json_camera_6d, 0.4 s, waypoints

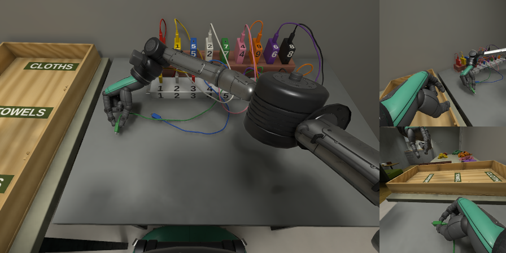R -204 -13 512, -11 96 25, -99 -14 10, 0, tips 16 35 124, 16 56 126, 6 44 67, -10 41 60, -21 41 54. L -399 -20 334, 55 32 77, -11 94 -31, 13, tips 15 -28 124, 15 -67 125, 6 -44 74, -10 -40 66, -21 -39 59. Base. Head 0 48. Camera 461, 0 -55 -83
{"right": {"position": [-0.204, -0.013, 0.512], "rotation": [-0.128, 0.240, -0.962, -0.986, -0.139, 0.096], "gripper": 0.000, "thumb": [0.016, 0.035, 0.124], "index": [0.016, 0.056, 0.126], "middle": [0.006, 0.044, 0.067], "ring": [-0.010, 0.041, 0.060], "little": [-0.021, 0.041, 0.054]}, "left": {"position": [-0.399, -0.020, 0.334], "rotation": [0.827, -0.085, -0.556, -0.110, 0.945, -0.309], "gripper": 0.013, "thumb": [0.015, -0.028, 0.124], "index": [0.015, -0.067, 0.125], "middle": [0.006, -0.044, 0.074], "ring": [-0.010, -0.040, 0.066], "little": [-0.021, -0.039, 0.059]}, "base": [0.000, 0.000, 0.000], "head": [-0.001, 0.836]}

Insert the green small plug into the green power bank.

{"right": {"position": [-0.150, -0.060, 0.481], "rotation": [-0.125, 0.423, -0.897, -0.986, -0.150, 0.067], "gripper": 0.000, "thumb": [0.018, 0.044, 0.122], "index": [0.017, 0.048, 0.123], "middle": [0.006, 0.044, 0.065], "ring": [-0.010, 0.043, 0.057], "little": [-0.021, 0.041, 0.052]}, "left": {"position": [-0.398, -0.020, 0.334], "rotation": [0.827, -0.085, -0.555, -0.110, 0.945, -0.309], "gripper": 0.012, "thumb": [0.015, -0.028, 0.124], "index": [0.015, -0.066, 0.125], "middle": [0.006, -0.044, 0.074], "ring": [-0.010, -0.040, 0.065], "little": [-0.021, -0.039, 0.059]}, "base": [0.000, 0.000, 0.000], "head": [-0.003, 0.833]}
